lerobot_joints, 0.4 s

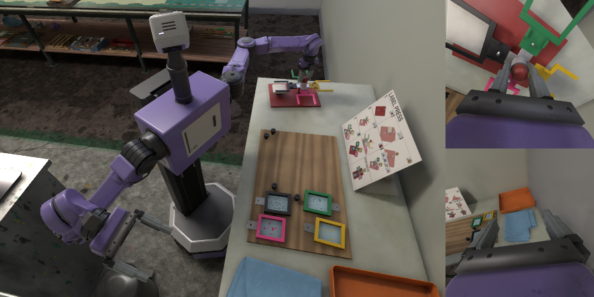R joints -15 61 -109 128 70 96 -32, 400 -414 431, 87 34 -36, 37 -93 3, 94. L joints 88 121 91 80 57 108 72, 177 751 122, 1 -1 -100, 53 85 0, 42. Torso joints 736. Base. Camera 645 -428 986, -45 45 -77, 76 65 -5
{"right_j1.pos": -14.8, "right_j2.pos": 61.4, "right_j3.pos": -108.5, "right_j4.pos": 127.7, "right_j5.pos": 70.4, "right_j6.pos": 96.0, "right_j7.pos": -31.6, "right_grip.pos": 100, "left_j1.pos": 87.7, "left_j2.pos": 121.4, "left_j3.pos": 90.6, "left_j4.pos": 80.2, "left_j5.pos": 57.4, "left_j6.pos": 107.8, "left_j7.pos": 72.3, "left_grip.pos": 45, "t1.pos": 735.9, "forward.pos": 0.0, "left.pos": 0.0, "turn_left.pos": 0.0}

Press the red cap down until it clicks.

{"right_j1.pos": -14.8, "right_j2.pos": 61.4, "right_j3.pos": -108.5, "right_j4.pos": 127.7, "right_j5.pos": 70.4, "right_j6.pos": 96.0, "right_j7.pos": -31.6, "right_grip.pos": 100, "left_j1.pos": 85.0, "left_j2.pos": 121.6, "left_j3.pos": 95.9, "left_j4.pos": 80.1, "left_j5.pos": 56.1, "left_j6.pos": 112.3, "left_j7.pos": 70.1, "left_grip.pos": 45, "t1.pos": 735.9, "forward.pos": 0.0, "left.pos": 0.0, "turn_left.pos": 0.0}
